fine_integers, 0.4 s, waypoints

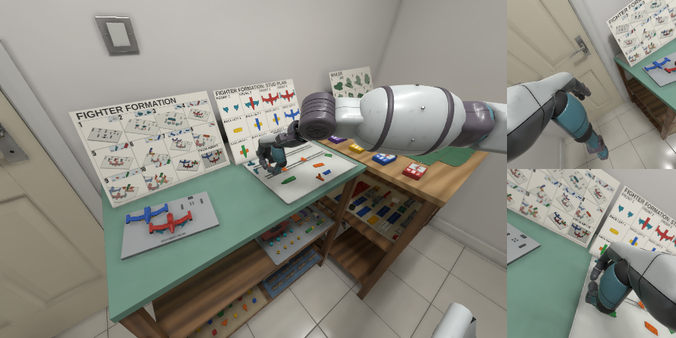R 648 -373 77, 4 8 -100, 100 -4 4, 0, tips 24 46 133, 27 71 135, 9 54 93. L 541 345 244, 0 0 -100, -100 0 0, 119, tips 22 14 152, 30 -130 154, 6 -130 154. Base. Head -34 36. Camera 249 -49 450, 68 -45 -58, -55 -83 0
64809,-37336,7685,-22417,-21601,-1356,0,2393,4603,13305,2707,7083,13539,865,5438,9277,54054,34535,24387,22204,-22205,28,11900,2155,1359,15193,2991,-12960,15360,582,-13012,15448,0,0,0,-5872,6234

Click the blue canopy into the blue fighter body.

61606,-51832,7690,-21767,-21906,-1865,44,2382,4611,13313,2704,7064,13538,861,5435,9228,54075,34539,24391,22207,-22204,1,11900,2155,1359,15193,2991,-12959,15360,582,-13012,15448,4,15,0,-5847,6237
